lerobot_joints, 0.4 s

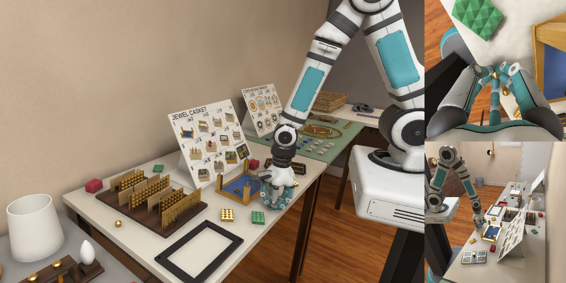R joints -6 21 143 0 15 96, 368 32 15, 0 0 -100, 0 -100 0, 12, tips 0 -13 147, 13 -4 146, 9 12 147, -8 12 147, -12 -4 146. Torso joints 665. Base. Camera 290 831 518, 35 -87 -35, -92 -38 5
{"j1.pos": -5.8, "j2.pos": 21.3, "j3.pos": 143.3, "j4.pos": -0.3, "j5.pos": 15.4, "j6.pos": 96.3, "grip.pos": 8, "thumb_x.pos": 0.0, "thumb_y.pos": -12.5, "thumb_z.pos": 147.1, "index_x.pos": 13.2, "index_y.pos": -3.6, "index_z.pos": 146.3, "middle_x.pos": 8.5, "middle_y.pos": 12.1, "middle_z.pos": 147.2, "ring_x.pos": -8.5, "ring_y.pos": 11.8, "ring_z.pos": 146.8, "little_x.pos": -12.3, "little_y.pos": -4.2, "little_z.pos": 146.0, "t1.pos": 665.1, "forward.pos": 0.0, "left.pos": 0.0, "turn_left.pos": 0.0}

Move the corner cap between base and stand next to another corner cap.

{"j1.pos": -5.8, "j2.pos": 21.3, "j3.pos": 143.4, "j4.pos": -0.3, "j5.pos": 15.4, "j6.pos": 96.2, "grip.pos": 9, "thumb_x.pos": 0.0, "thumb_y.pos": -14.0, "thumb_z.pos": 147.1, "index_x.pos": 14.6, "index_y.pos": -3.9, "index_z.pos": 146.4, "middle_x.pos": 9.0, "middle_y.pos": 13.3, "middle_z.pos": 147.1, "ring_x.pos": -9.0, "ring_y.pos": 13.1, "ring_z.pos": 146.8, "little_x.pos": -13.7, "little_y.pos": -4.6, "little_z.pos": 146.1, "t1.pos": 665.1, "forward.pos": -0.1, "left.pos": 0.0, "turn_left.pos": 0.0}
